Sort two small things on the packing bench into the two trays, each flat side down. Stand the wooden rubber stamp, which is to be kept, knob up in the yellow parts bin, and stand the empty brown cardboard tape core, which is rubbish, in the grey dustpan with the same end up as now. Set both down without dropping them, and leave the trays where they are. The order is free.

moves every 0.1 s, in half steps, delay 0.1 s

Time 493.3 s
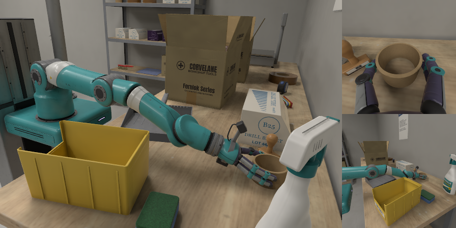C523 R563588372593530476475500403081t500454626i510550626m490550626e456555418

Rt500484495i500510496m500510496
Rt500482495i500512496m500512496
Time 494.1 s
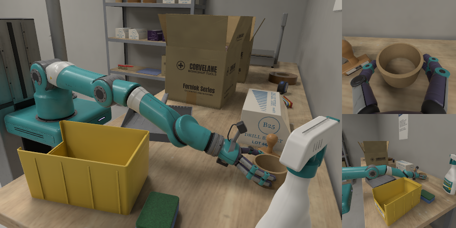C523 R563588372593530476475500403087t500450622i510552623m490551623e456556418

Ri500495500m500495500
Rt500501500i500495500m500495500
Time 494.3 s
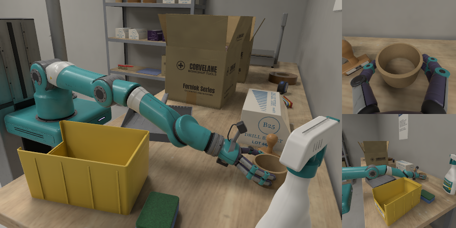C523 R563588372593530476475500403084t500451623i510549623m490549623e456556418

Rt500502500i500495500m500494500
Rt500499500i500499500m500499500
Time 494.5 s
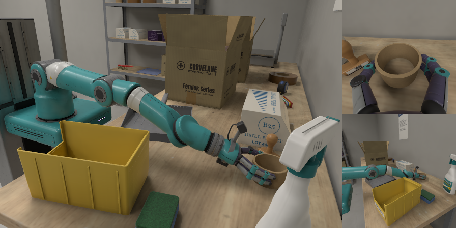C523 R563588372593530476475500403082t500450622i510547623m490547623e456556418

Rt500505501i500497501m500496501
Rt500511501i500493501m500493501
R497496500501500502500t500514501i500491501m500491501
